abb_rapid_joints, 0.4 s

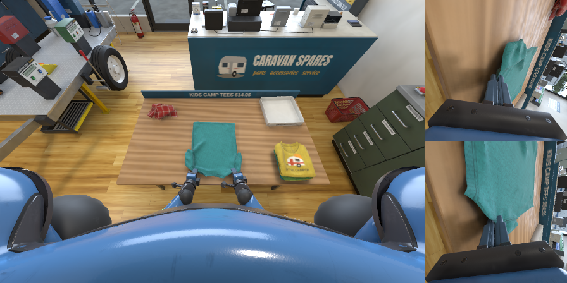R joints -27 -31 103 -34 -26 133, 375 -128 23, 78 12 -62, 61 8 78, 6. L joints -35 -29 102 -43 -32 -34, 375 106 24, 78 -11 -62, 61 -9 79, 3. Torso joints 761. Base. Head 0 60. Camera 97 0 870, 50 0 -87, 0 -100 0
T_ROB_R: MoveAbsJ [-26.7,-30.9,103.0,-34.0,-25.9,133.1], vmax, fine, tool0;
T_ROB_R: g_MoveTo 6.4;
T_ROB_L: MoveAbsJ [-35.2,-29.2,102.2,-42.8,-32.0,-34.1], vmax, fine, tool0;
T_ROB_L: g_MoveTo 2.9;
Set_torso [760.7];
Set_base [0.0,0.0,0.0];
Set_head [-0.1,60.0];

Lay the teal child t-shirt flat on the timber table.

T_ROB_R: MoveAbsJ [-26.6,-30.7,103.6,-33.5,-26.6,132.2], vmax, fine, tool0;
T_ROB_R: g_MoveTo 22.4;
T_ROB_L: MoveAbsJ [-34.8,-29.1,102.7,-41.9,-32.1,-35.4], vmax, fine, tool0;
T_ROB_L: g_MoveTo 14.9;
Set_head [0.1,60.0];
